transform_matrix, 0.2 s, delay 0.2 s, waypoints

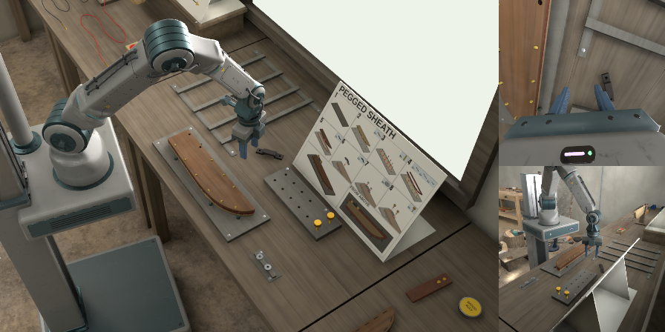R 532 -35 870, -1 0 -100, 82 57 -1, 48. Base. Camera 106 -1191 2190, 23 62 -75, 94 -35 -1
matrix: -0.572 0.820 -0.007 0.532 0.820 0.572 -0.002 -0.035 0.003 -0.007 -1.000 0.870; gripper: 0.048
base: 0.000 0.000 0.000

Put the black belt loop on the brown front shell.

matrix: -0.729 0.685 0.000 0.603 0.685 0.729 0.001 -0.024 0.001 0.001 -1.000 0.858; gripper: 0.036
